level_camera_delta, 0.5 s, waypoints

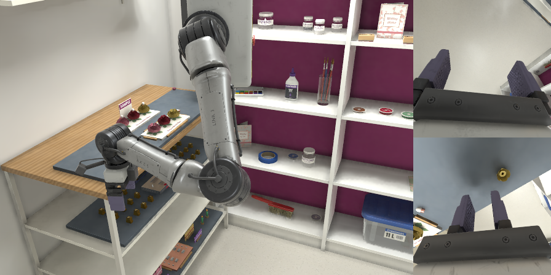R -51 660 1861, 0 100 0, 82 0 58, 29. L -258 630 917, 0 100 0, 10 0 100, 94. Base. Camera 742, -2 45 89, 100 4 0

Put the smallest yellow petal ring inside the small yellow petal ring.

R523533538500499500500 L499499499 B500500500
